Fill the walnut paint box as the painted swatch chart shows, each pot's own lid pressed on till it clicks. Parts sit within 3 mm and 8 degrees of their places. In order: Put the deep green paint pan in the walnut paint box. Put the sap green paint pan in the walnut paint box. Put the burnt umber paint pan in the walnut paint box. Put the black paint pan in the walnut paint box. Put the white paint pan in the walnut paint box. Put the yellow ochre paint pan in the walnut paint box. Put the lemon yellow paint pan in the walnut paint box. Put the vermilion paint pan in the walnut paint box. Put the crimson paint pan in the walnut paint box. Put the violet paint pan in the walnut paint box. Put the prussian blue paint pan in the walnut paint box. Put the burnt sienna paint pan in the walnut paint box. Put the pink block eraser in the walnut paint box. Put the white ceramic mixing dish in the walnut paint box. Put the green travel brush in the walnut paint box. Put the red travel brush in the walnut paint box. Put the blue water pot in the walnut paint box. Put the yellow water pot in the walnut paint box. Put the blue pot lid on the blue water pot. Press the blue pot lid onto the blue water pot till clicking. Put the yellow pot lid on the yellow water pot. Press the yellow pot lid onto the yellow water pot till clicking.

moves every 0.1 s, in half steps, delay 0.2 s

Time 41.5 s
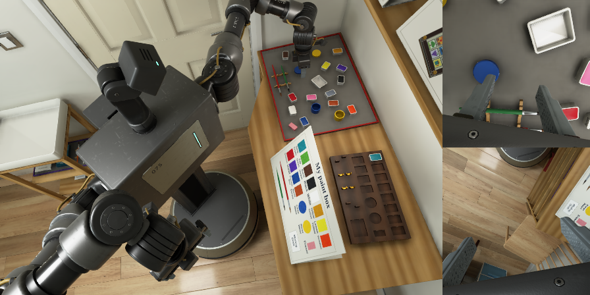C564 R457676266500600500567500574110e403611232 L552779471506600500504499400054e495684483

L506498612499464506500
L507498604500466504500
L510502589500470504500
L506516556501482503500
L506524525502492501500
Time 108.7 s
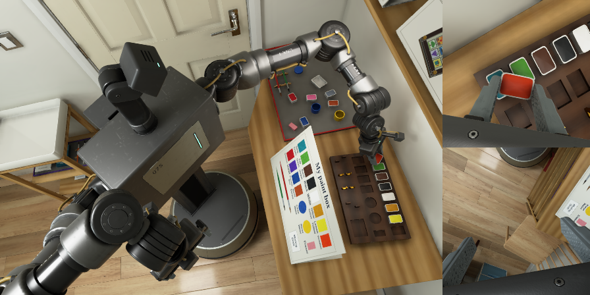C564 R457676266500600500567500574110e403611233 L609777354534590474438500422041e561692427

L512500397500540500500
L513498395500540500500e519500407
L513498395500540500500e515496401
L511498394498540499500
L510500396500540500500
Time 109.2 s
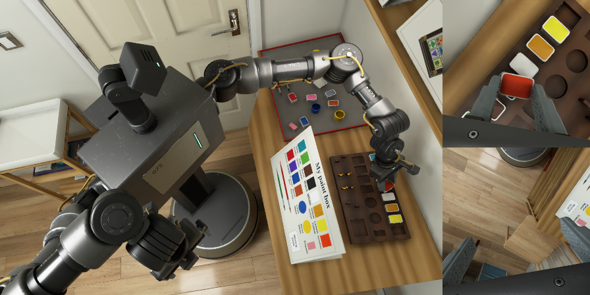C564 R457676266500600500567500574110e403611233 L612777327522591464414500449041e567694406

L512498397500540500500
L511500399500538500500
L510506407501534498500
L510510420501530498500
L508520451499518497500e462522395
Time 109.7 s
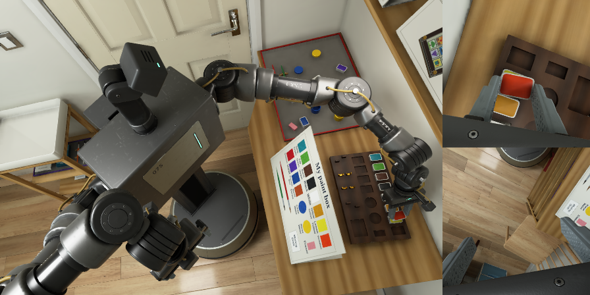C564 R457676266500600500567500574110e403611233 L614777301507591458402499482041e567694374

L505530480499508497500e475526450
L504526502
hold
hold
hold
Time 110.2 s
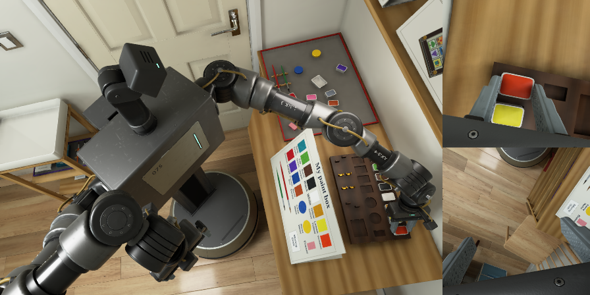C564 R457676266500600500567500574110e403611233 L615783292503591458400501494041e559700352

L500508500500498500500
L501516503
L500522504
L501520503
L500512500
